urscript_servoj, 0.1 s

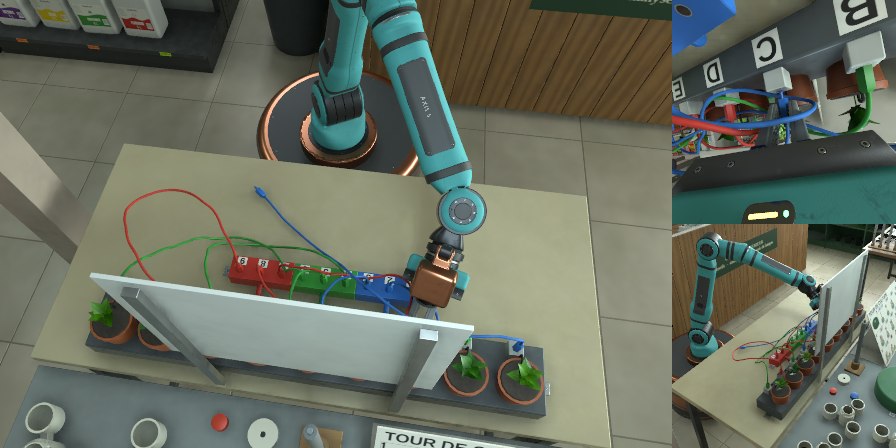R joints -30 10 105 -73 39 94, 827 283 106, 84 -22 -50, 25 97 0, 15. Camera 1138 201 1023, -48 -10 -87, -17 99 -2
servoj([-0.5189, 0.1773, 1.8393, -1.2750, 0.6810, 1.6465])
rq_move(221)

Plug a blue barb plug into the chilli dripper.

servoj([-0.5193, 0.1813, 1.8472, -1.2895, 0.6778, 1.6646])
rq_move(255)
